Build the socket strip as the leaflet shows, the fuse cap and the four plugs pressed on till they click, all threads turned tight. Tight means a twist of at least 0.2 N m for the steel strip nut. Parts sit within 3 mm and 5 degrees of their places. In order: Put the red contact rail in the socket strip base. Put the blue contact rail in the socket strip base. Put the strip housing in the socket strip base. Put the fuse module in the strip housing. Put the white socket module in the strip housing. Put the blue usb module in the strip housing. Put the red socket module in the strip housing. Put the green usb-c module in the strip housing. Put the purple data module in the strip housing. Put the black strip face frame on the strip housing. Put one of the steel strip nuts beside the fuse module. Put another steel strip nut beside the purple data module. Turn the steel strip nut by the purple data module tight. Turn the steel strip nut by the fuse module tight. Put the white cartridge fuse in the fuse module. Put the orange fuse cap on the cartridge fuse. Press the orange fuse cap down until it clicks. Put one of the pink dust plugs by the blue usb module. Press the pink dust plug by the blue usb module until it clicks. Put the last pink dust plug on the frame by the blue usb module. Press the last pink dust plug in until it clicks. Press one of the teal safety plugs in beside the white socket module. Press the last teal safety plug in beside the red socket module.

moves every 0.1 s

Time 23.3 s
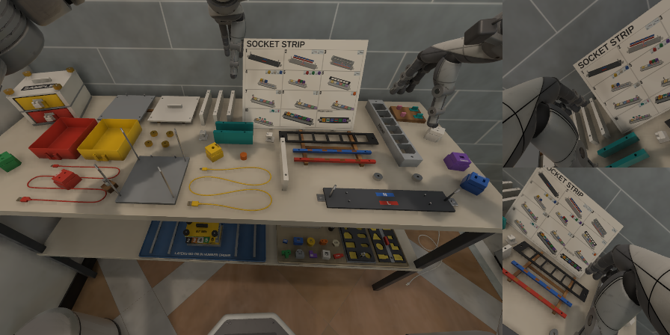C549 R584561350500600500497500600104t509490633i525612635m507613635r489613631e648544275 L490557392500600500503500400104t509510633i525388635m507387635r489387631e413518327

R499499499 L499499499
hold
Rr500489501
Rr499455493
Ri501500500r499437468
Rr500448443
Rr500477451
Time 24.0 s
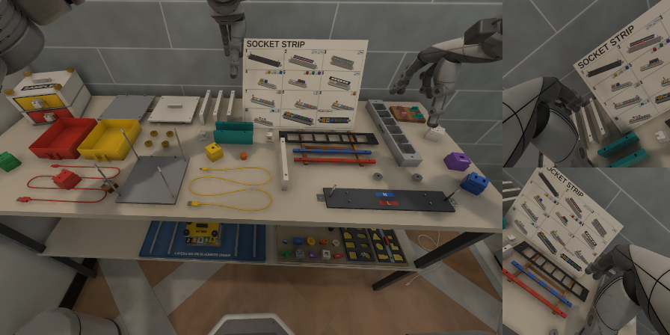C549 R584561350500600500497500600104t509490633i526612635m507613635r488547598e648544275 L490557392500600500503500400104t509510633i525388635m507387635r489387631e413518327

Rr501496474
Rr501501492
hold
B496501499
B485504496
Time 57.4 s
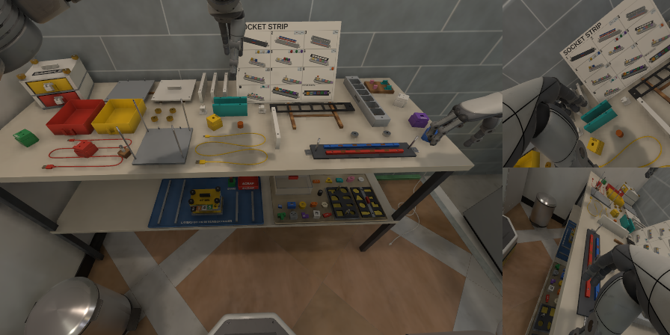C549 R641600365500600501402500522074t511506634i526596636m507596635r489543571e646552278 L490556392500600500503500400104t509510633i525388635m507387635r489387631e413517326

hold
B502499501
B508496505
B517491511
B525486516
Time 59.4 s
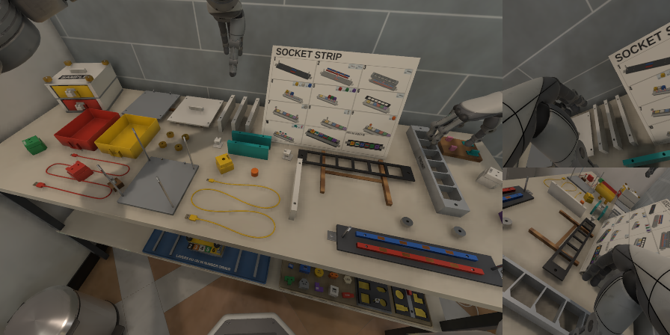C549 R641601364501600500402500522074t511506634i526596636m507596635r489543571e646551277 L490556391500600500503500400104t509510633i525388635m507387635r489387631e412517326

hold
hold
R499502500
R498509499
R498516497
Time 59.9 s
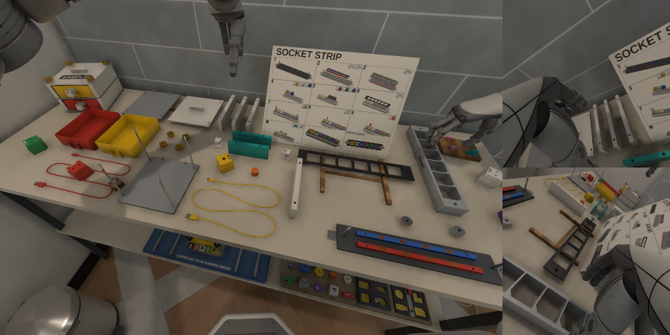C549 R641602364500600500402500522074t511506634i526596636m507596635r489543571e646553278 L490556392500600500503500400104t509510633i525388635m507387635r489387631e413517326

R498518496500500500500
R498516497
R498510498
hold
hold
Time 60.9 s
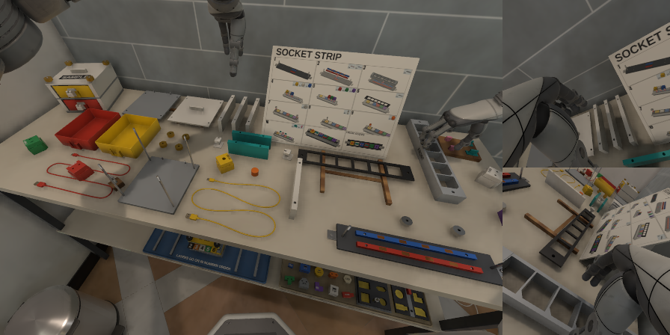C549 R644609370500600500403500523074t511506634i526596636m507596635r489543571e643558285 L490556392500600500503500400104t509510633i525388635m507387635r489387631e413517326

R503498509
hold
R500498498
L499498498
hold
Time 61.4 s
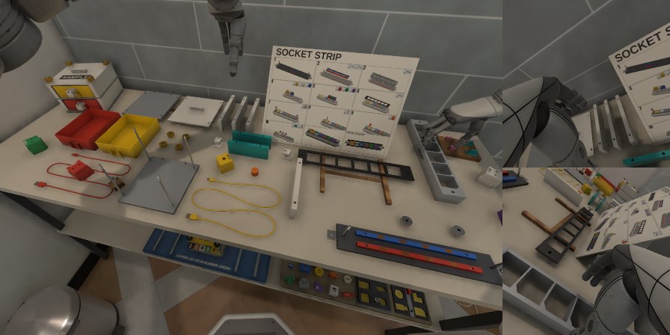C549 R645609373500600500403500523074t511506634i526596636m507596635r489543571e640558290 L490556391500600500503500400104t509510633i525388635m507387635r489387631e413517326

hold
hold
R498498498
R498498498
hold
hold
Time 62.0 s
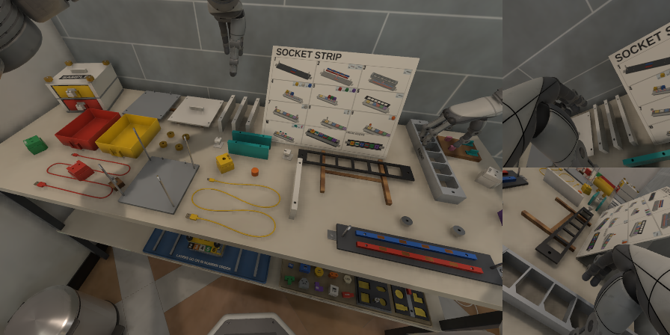C549 R645609373500600500403500523074t511506634i526596636m507596635r489543571e640558289 L490556391500600500503500400104t509510633i525388635m507387635r489387631e413517326

R498507499
R498515499
R499518498
R499517498
R499515499
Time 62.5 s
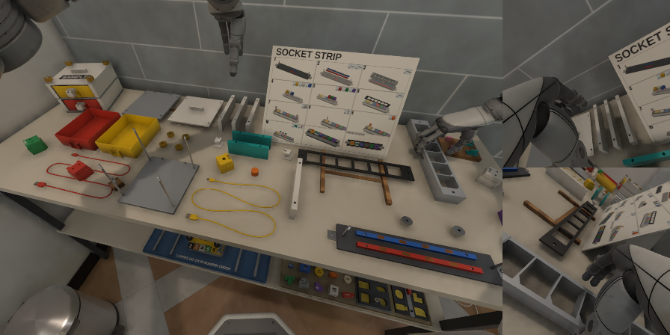C549 R645618373500600500403500523074t511506634i526596636m507596635r489543571e640562290 L490556391500600500503500400104t509510633i525388635m507387635r489387631e413517326

R499512499
R499506498
R499501498
hold
hold
Rt501506501i500497500m500497500
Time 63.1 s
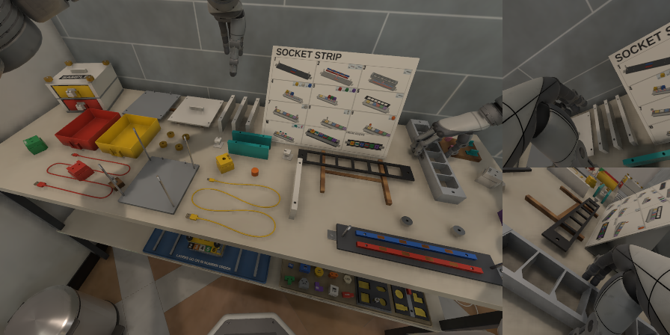C549 R645621373500600500403500523074t511506634i526596636m507596635r489543571e639564290 L490556391500600500503500400104t509510633i525388635m507387635r489387631e413517326

Rt501507501i500496500m500495500
Rt501506500i500495500m500495500
Ri500495500m500495500
Rt501503500i500495500m500495500
Rt501504500i500495500m500495500
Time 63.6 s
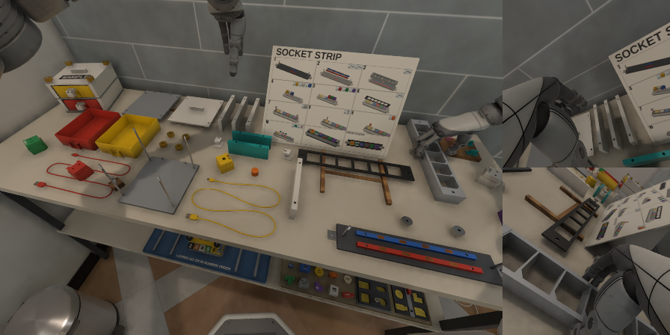C549 R645621373500600500403500523059t512513634i526588636m507588636r489543571e639564290 L490556391500600500503500400104t509510633i525388635m507387635r489387631e413517326

Ri500495500m500495500
Rt500499500i500495500m500495500
Rt500505500i500498500m500497499
Rt501520497i499492499m500492498r500500498
Rt503534493i499487498m500487496r500500497
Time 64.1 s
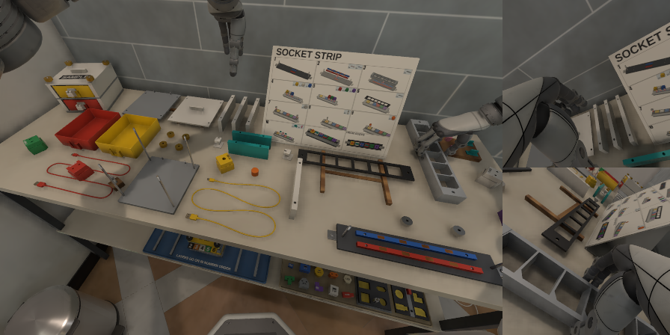C549 R645621373500600500403500523053t513515634i526585636m507585635r489543570e639564290 L490556391500600500503500400104t509510633i525388635m507387635r489387631e413517326

Rt503537491i499484497m499484495r500500497
R498492498t503537490i498481496m499481494r500500497
R498482498t503537490m499481495r500500497
R499472499t503537490r500500497e500485503
R498465499t503537490r500501497
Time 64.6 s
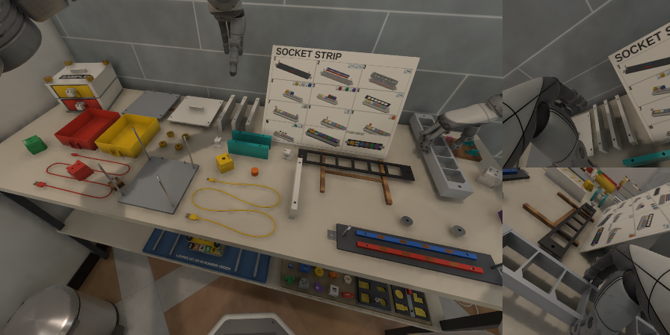C549 R645612373500600500403500523052t513516634i525584635m507584635r489543565e640560289 L490555391500600500503500400104t509510633i525388635m507387635r489387631e412517326

R498461496500499500500t503537490r500501497
R498461492500498500500t503537490r500501497
R497468482500493500500t503537490
R495481469500487500500t503537490r500501498
R494491461500484500500t503537490
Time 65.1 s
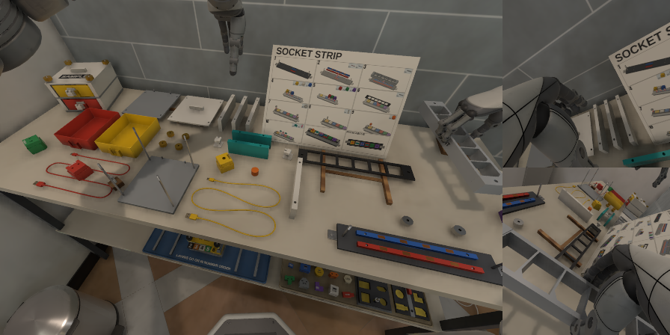C549 R644597363501600500400500509052t513516634i525584635m507584635r489545561e644552283 L490555391500600500503500400104t509510633i525388635m507387635r489387631e413517326

R494496458500483500500t503537490r500502499 L499499498
R494499458500482501500t503537490
R494499458499482501500t503537490e508488479
R494499458499482500500t503537490e507486478
R494499458499482500500t503537490
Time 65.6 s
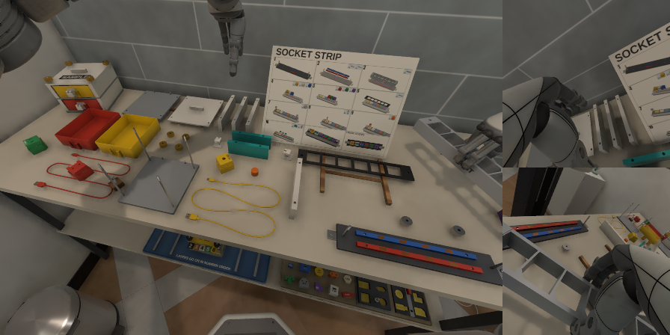C549 R641598341501600501403501475052t513516634i525584635m507584635r489547560e650545267 L490556391500600500503500400104t509510633i525388635m507387635r489387631e412517326

R494499458499483501500t503537490
R494499458499483501500t503537490
R494499458499482500500t502537490
R494499458499482500500t502537490
R494499458500482501500t502537490
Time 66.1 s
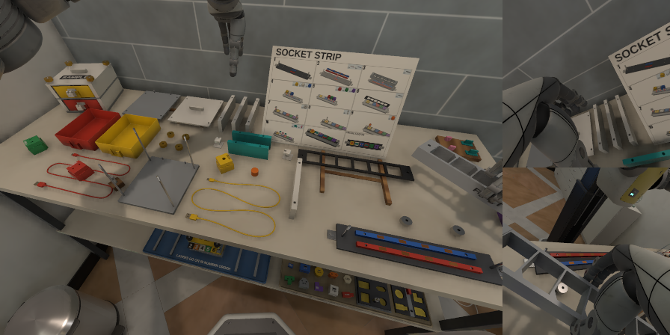C548 R638598319501600501417501445052t513516634i525584635m507584635r489547560e651531253 L490556392500600500503500400104t509510633i525388635m507387635r489387631e412517327

R494499458500482501500t502537490
R494498458499483500500t502537490
R494498457499483500500t502537490
R494499457499482500500t502537490
R494499458499482500500t502537490
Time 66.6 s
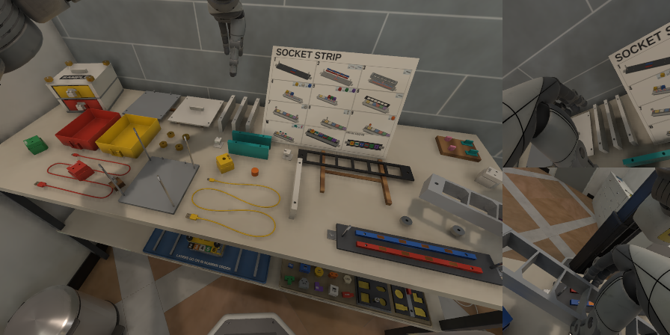C548 R635598297501600501440501420052t513516634i525584635m507584635r489547560e644508245 L490556392500600500503500400104t509510633i525388635m507387635r489387631e413517327

R495498463500485500500t502537490
R496498471500488500500t502537490
R497498482499492500500t502537490
R498498492t502537490
Rt502537490
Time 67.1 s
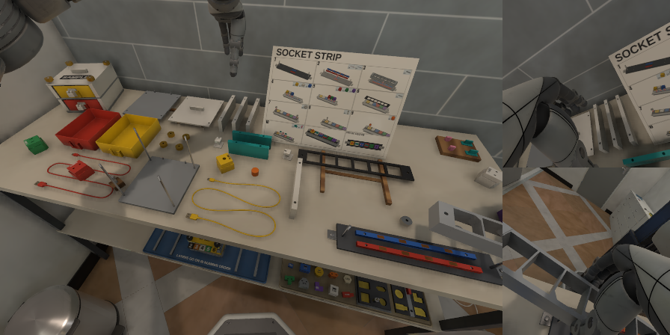C548 R634598286501600500453501412052t513516634i525584635m507584635r489547560e637497241 L490556392500600500503500400104t509510633i525388635m507387635r489387631e413517327

Rt502537490i499482497
Rt502537490
Rt502537490 B498503505
Rt501537490 B491511518
Rt501537490 B481521535
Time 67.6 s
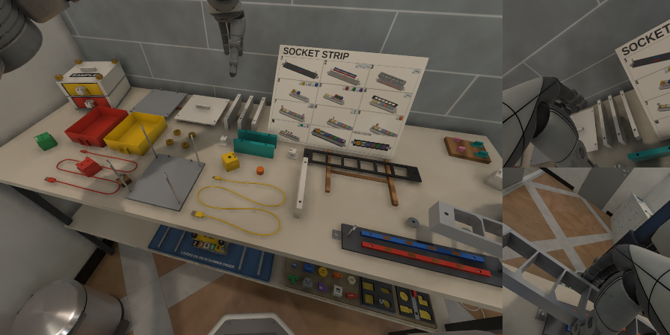C549 R633599286500600500453500412052t513516634i526584635m507584635r489547560e636496239 L489556391499600499503499400104t509510633i525388635m507387635r489387631e413517328

Rt501537490 B473530550
Rt501537490 B470535558
Rt501537490 B470534557
Rt501537490 B474530550
Rt501537490 B481522537
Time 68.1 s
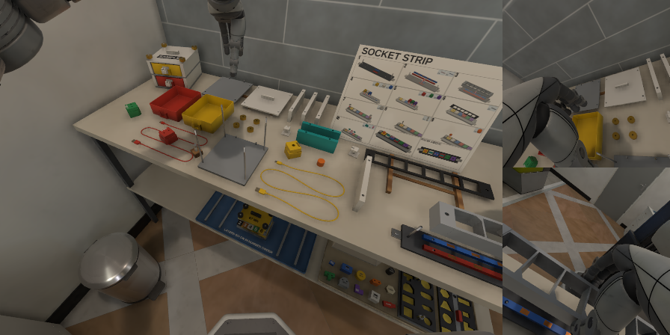C548 R635597286501600500453501412052t513516634i526584635m507584635r489547560e641497241 L490556392501600500503500400104t509510633i525388635m506387635r489387631e418517330

Rt501537490 B490510519
Rt501537490
Rt501537490
Rt501537490
Rt501537490
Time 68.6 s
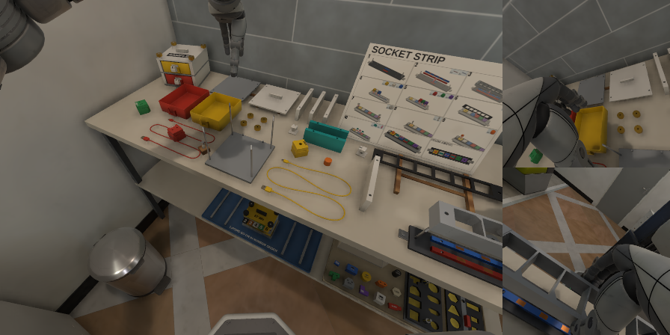C549 R634599286500600500453500412052t513516634i526584635m507584635r489547560e637497241 L490556392500600499503499400104t509510633i525388635m507387635r489387631e412517326

Rt501537490
Rt501537490
R500499499t501537490
Rt501537490
Rt501537490
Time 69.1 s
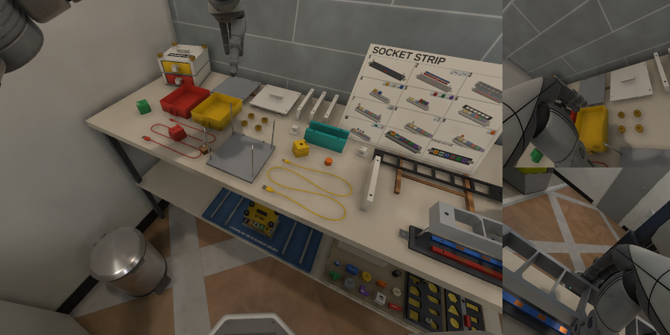C548 R634598286501600500453500412052t513516634i526584635m507584635r489547560e637497242 L490556392500600500503500400104t509510633i525388635m507387635r489387631e413517327

Rt501537490
R499501498t501537490
R500506498t501537490
R502509498t501537490
R502509498t501537490
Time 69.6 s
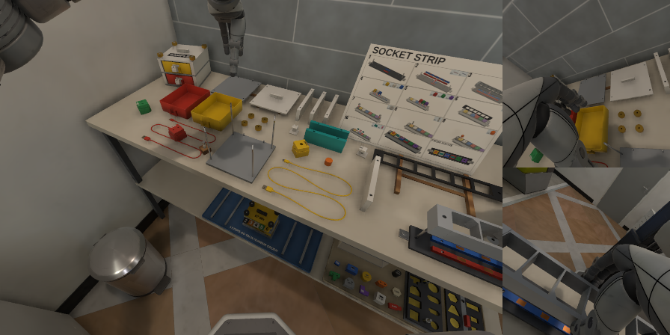C548 R635602286501600500453500412052t513516634i526584635m507584635r489547560e639499242 L490556392500600500503500400104t509510633i525388635m507387635r489387631e413517327

R501505498t501537490
Rt501537490
Rt501537490
Rt501537490
Rt501537490
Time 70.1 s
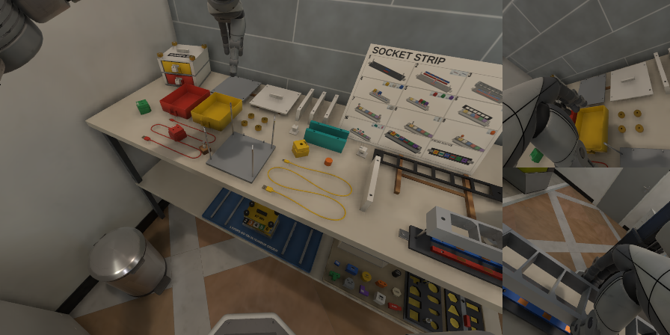C548 R635603286501600500453500412052t513516634i526584635m507584635r489547560e639499242 L490556392500600500503500400104t509510633i525388635m507387635r489387631e413517327

R499502499t501537490
R499507499t501537490
R499510498t501537490
R498509498t501537490
R498508499t501537490
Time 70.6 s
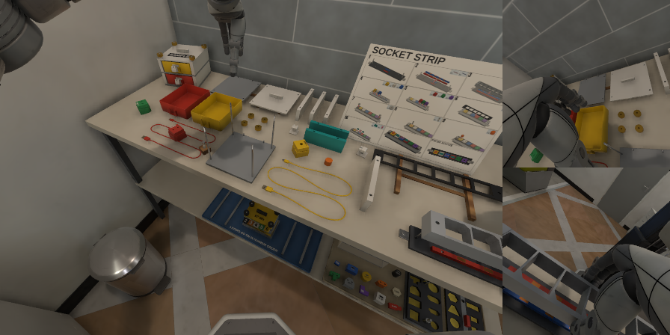C548 R635608286501600500453500412052t513516634i526584635m507584635r489547560e641502243 L490556392500600500503500400104t509510633i525388635m507387635r489387631e413517327

R499508499t501537490
R499505499t501537490
R499501499t501537490
Rt501537490
Rt501537490
Rt501537490
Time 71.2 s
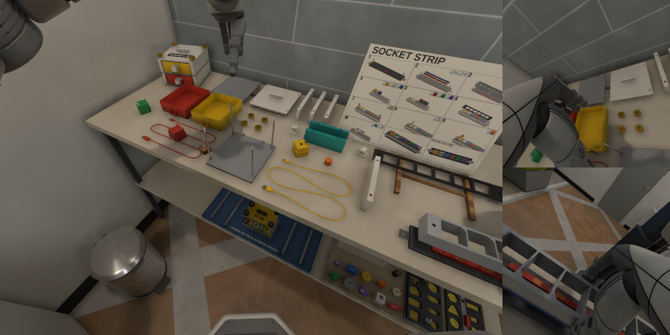C548 R635610286501600500453500412052t513516634i526584635m507584635r489547560e642504244 L490556392500600500503500400104t509510633i525388635m507387635r489387631e413517327

R499505499t501537490
R499514499t501537490
R499518498t501537489
R499517498t500537489
R499510499t500537490
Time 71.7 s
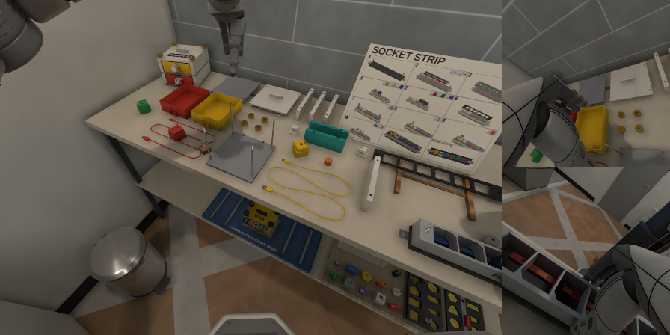C548 R635618286500600500452500412052t513517634i526584636m507585635r489547560e645510245 L490556392500600500503500400104t509510633i525388635m506387635r489387631e413517327

Rt500537490i498481496
Rt500537490
Rt500537490
R499499499t500534492i499483497m500483496
Rt500516498i500492499m500492499
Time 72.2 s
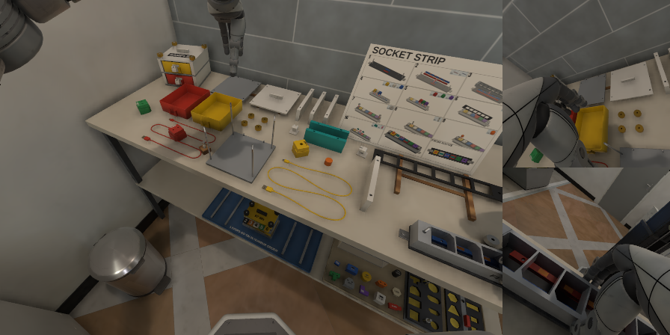C548 R635619286501600500453500412052t513516634i526584635m507584635r489547560e645511246 L490556392500600500503500400104t509510633i525388635m507387635r489387631e413517327

Rt500499500i499500500m499500500
Ri499501500m499501500
R499498499500500500500i500501500m500501500
Rt500501500i500501500m500501500
Rt500499500i500502500m500502500
Rt499495500i500506500m500506500r500499502
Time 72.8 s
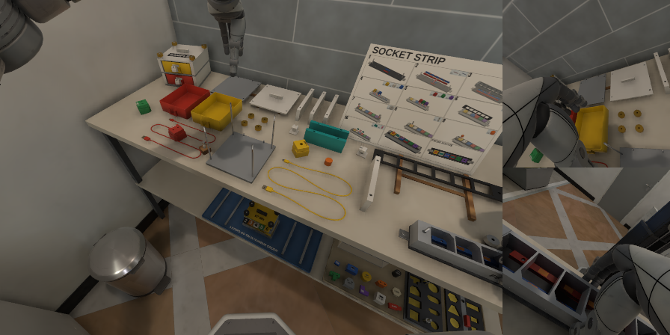C548 R635619286501600500452500412058t512513634i525587635m507588636r489547560e645511246 L490556392500600500503500400104t509510633i525388635m507387635r489387631e413517327

Rt499492500i500508500m500508500r500498505
Ri500508500m500507500r500499506
Rt500497500i500504500r500499506
Ri500501500m500501500r500499505
Rt500501500i500499500r500498504
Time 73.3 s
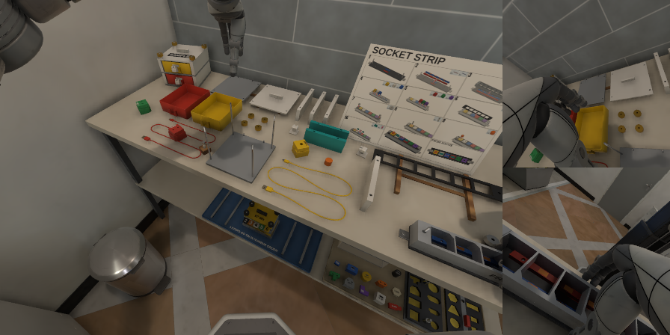C548 R635619286501600500452500412073t511506634i525596636m507595636r489544569e645511246 L490556392500600500503500400104t509510633i525388635m507387635r489387631e413517327

hold
hold
R499491499r500500501
R499481499
R499472499
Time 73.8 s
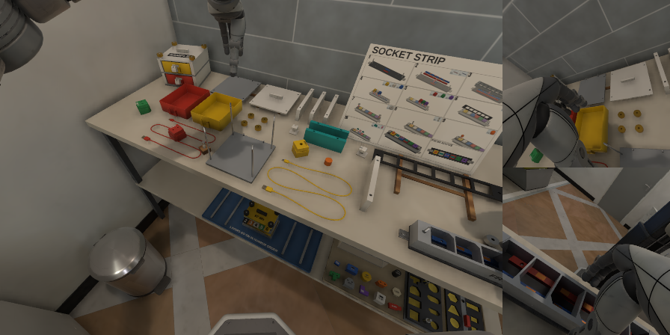C548 R635613286501600500452500412072t511507634i525595636m507595636r489543571e644508245 L490556392500600500503500400104t509510633i525388635m506387635r489387631e413517327

R497466500
R489468508500503500500
R479476519500506500500
R471486529500507501500
R465495534500508501500
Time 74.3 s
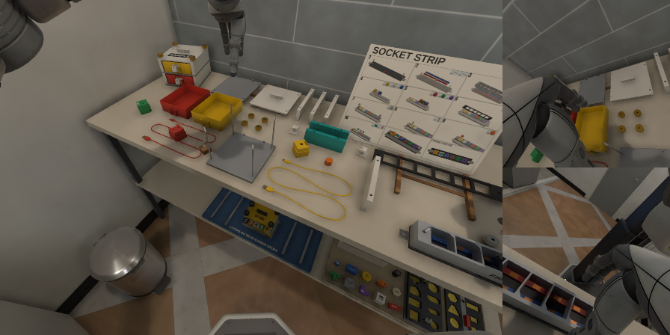C548 R625601296501600500445500416072t511507634i525595636m507595636r489543571e643506244 L490556392500600500503500400104t509510633i525388635m507387635r489387631e413517327

R463499536500510500500
R463500536500510500500
R462500536500510501500
R461500537501509501500
R461500537501509501500
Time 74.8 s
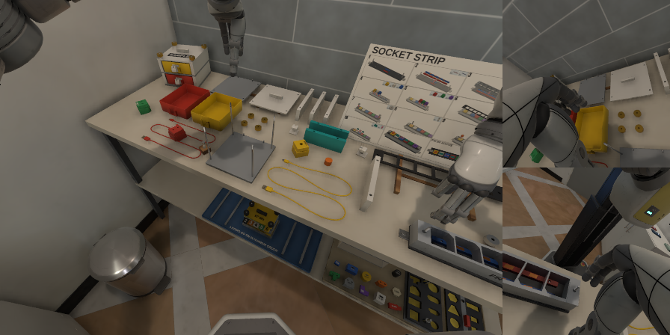C548 R607601314501600499433500426072t511507634i525595636m507595636r489543571e652537257 L490556392500600500503500400104t509510633i525388635m507387635r489387631e413517327

R462500536501510501500
R462499536501510500500
R462499536501509500500
R462499536501509501500
R462500536501510501500
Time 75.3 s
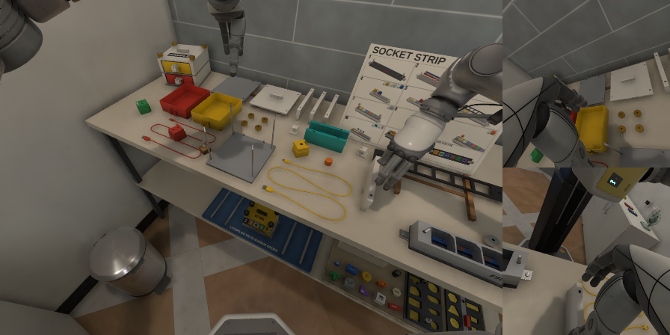C549 R587601334500600499421500439072t511507634i525595636m507595636r489543571e646557278 L490556392500600500503500400104t509510633i525388635m507387635r489387631e413517326

R462500536501510500500
R462499536501509500500
R462499536501509501500
R462500536501510501500
R462500535501510500500
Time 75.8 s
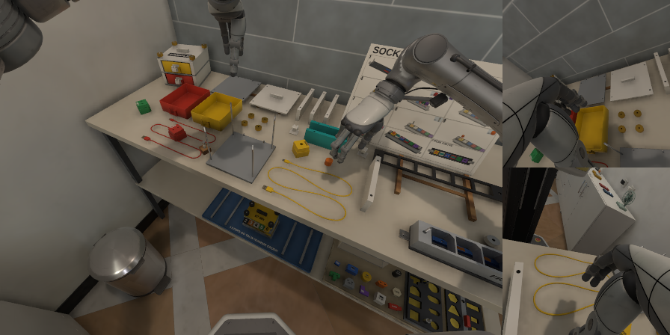C549 R567601355500600499411499454072t511507634i525595636m507595636r489543571e634565298 L490556391500600500503500400104t509510633i525388635m507387635r489387631e413517326

R462500535501509500500
R463499536502509500500e469502533
R462499536502510500500
R463501535502509500500
R466504533501508500500
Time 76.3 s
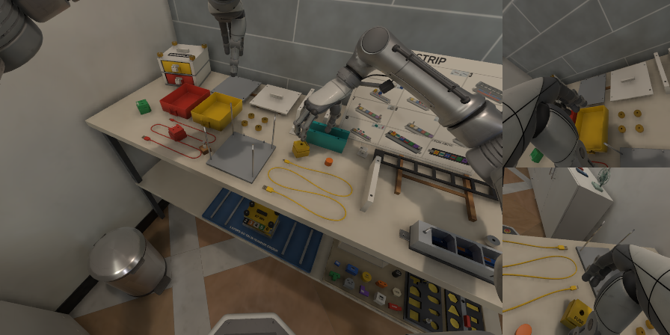C549 R545601376500600499404500472072t511507634i525595636m507595636r489543571e617567315 L490556391500600500503500400104t509510633i525388635m507387635r489387631e413517326

R476509522501506500500
R489515509
R498513501
hold
hold
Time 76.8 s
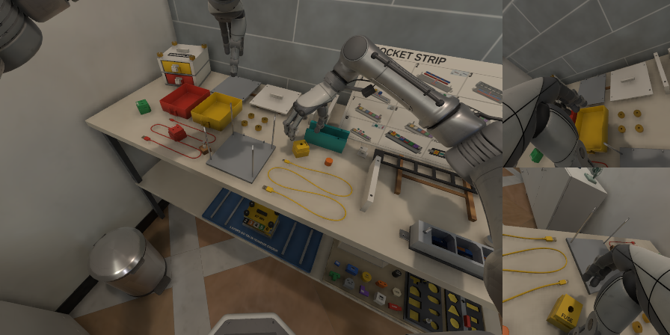C549 R541606381500600500403500475072t511507634i525595636m507595636r489543571e611570319 L490556391500600500503500400104t509510633i525388635m507387635r489387631e413517326

R499500499
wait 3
R500499499
hold
hold
R499504498500501500500m500499500
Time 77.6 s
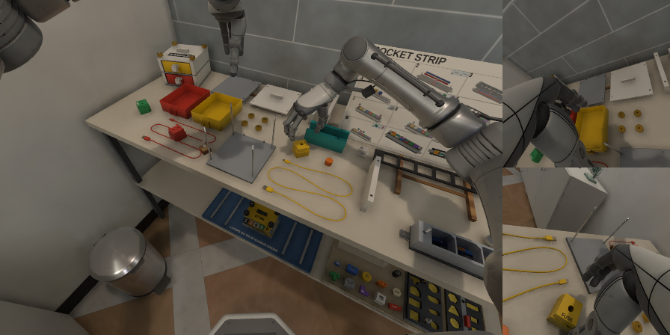C549 R541606381500600500403500475072t511507634i525595636m507595636r489543571e611570319 L490556391500600500503500400104t509510633i525388635m507387635r489387631e413517326

R498510498t501504500i500496500m500496500
R498514498t501507500i500493500m500495500
R498515499501500500500t501504500i500496500m500495500
R499514499t501504500i500495500m500495500
R499512498t501504500i500496500m500495500
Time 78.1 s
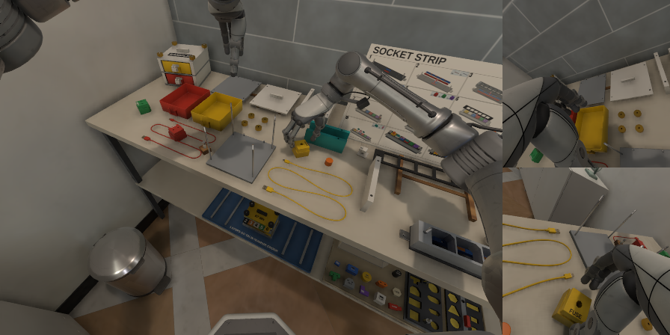C549 R541614381500600500403500476060t512512634i525589636m507589636r489543571e611574317 L490556391500600500503500400104t509510633i525388635m507387635r489387631e413517326

R499510498
R499508499t500504500i500498500m500497499
R499505499t501515498i500492499m500492498r500501497
Rt500501500i500499500m500499500r500501500
Ri500502500m500502500r500500501
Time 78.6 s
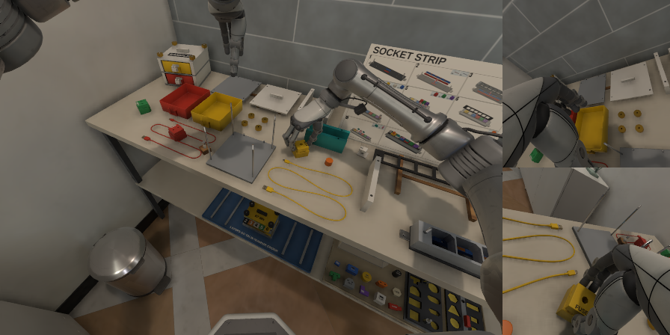C549 R540618381500600500403500476044t514522634i525582635m507582635r489544570e611576317 L490556391500600500503500400104t509510633i525388635m507387635r489387631e413517326

Rt499493501m500504501
hold
R499498499
R498498499
hold
hold
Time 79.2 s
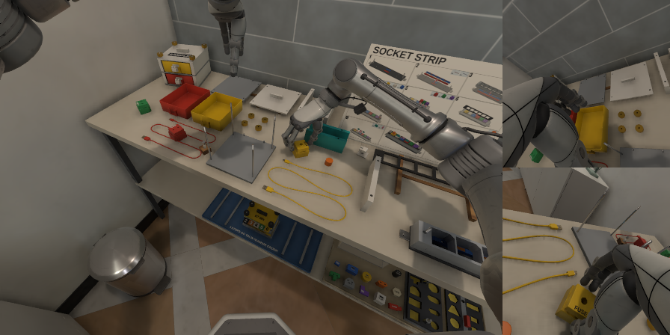C549 R540618381500600501403500476052t513517634i525585635m507585636r489544572e611576317 L490556391500600500503500400104t509510633i525388635m507387635r489387631e413517326

hold
Rt501505500i500497500m500496500
Rt501506500i500495500m500495500
Rt501506500i500495500m500495500
Rt501505500i500495500m500495500
Rt501504500i500495500m500495500
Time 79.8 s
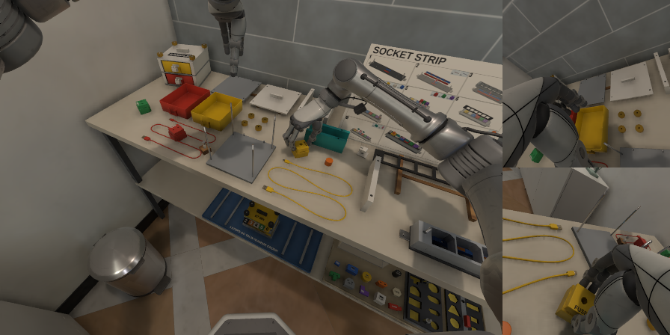C549 R540618381500600501403500476040t514524634i525579635m507579636r489544572e611576317 L490556391500600500503500400104t509510633i525388635m507387635r489387631e413517326

Rt501504500i500495500m500495500
Rt500501500i500499500m500499500
Rt501512497i500496499m500495498r500500498
Rt502523494i499491498m500490496r500500497
Rt503529491i498487497m500486495r500500497
R499494498t502527492i498486497r500500497
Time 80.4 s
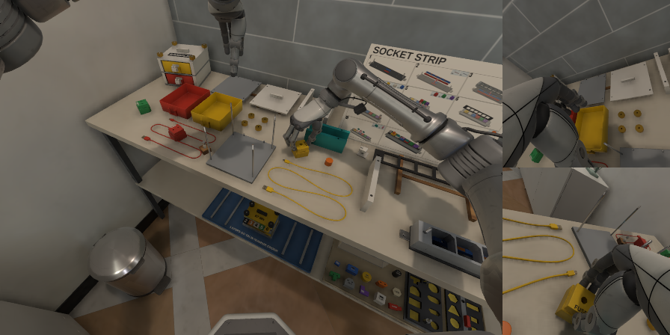C549 R540618380500600500403500476034t515526634i525577635m507577635r489544568e611576317 L490556391500600500503500400104t509510633i525388635m507387635r489387631e413517326

R499486498t503528491i498485496m499485495r500500497
R499477499t502528491r500500497
R499469499t502528491r500500497
R499465499t502528491r500501497
R500464499t502528491r500501497e498480507
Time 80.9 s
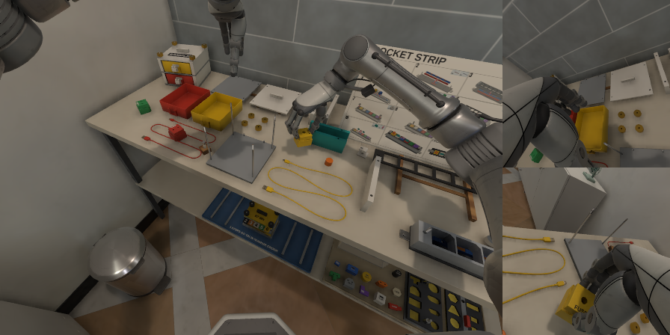C549 R540603380500600501403500476034t515526634i525577635m507577635r489544563e611570319 L490556391500600500503500400104t509510633i525388635m507387635r489387631e413517326

R500468499t502528491r500501497e498482506
R499476499t502528491r500501498e496488506
R499486499t502528491e496494504
Rt502528491r500502499e496496504
Rt502528491
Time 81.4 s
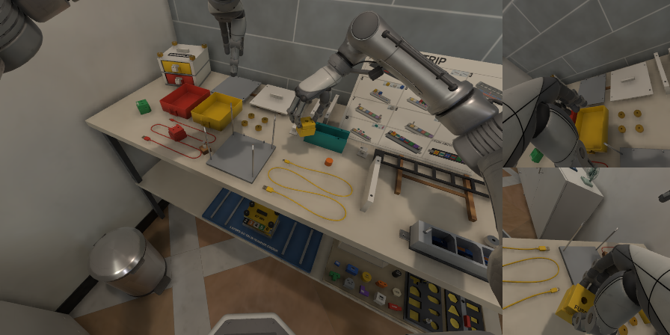C549 R540595381500600500403500476034t515526634i525577635m507577635r489546561e611564320 L490556391500600500503500400104t509510633i525388635m507387635r489387631e413517326

R499499498t502528491
Rt502528491
Rt502528491 B498499497
Rt502528491 B492498487
Rt502528491 B484495472
R502497496500500501500t502528491 B476493458
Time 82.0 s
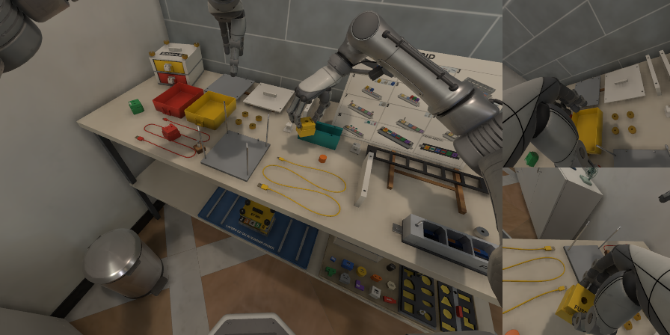C549 R541595380501600500403501476034t515526634i525577635m507577635r489547560e613564318 L490557391501600499503499400104t509510633i525388635m506387635r489387631e414517325

Rt502528491 B469491448
Rt502528491 B464489439
Rt502528491 B460488432
Rt501528491 B458488428
Rt501528491 B458489429
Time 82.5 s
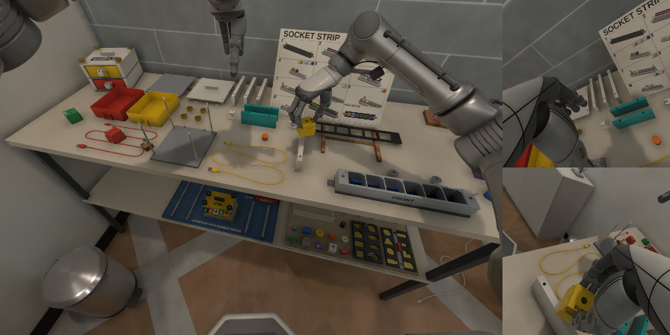C549 R540595380499600500403499476034t515526634i525577635m507577635r489547560e612564319 L490556391500600499503500400104t509510633i525388635m507387635r489387631e413517326

Rt501528491 B461489432
R497499499t501528491 B465490439
Rt501528491 B470491448
Rt501528491i499486496 B476493459
Rt501528491 B485495473
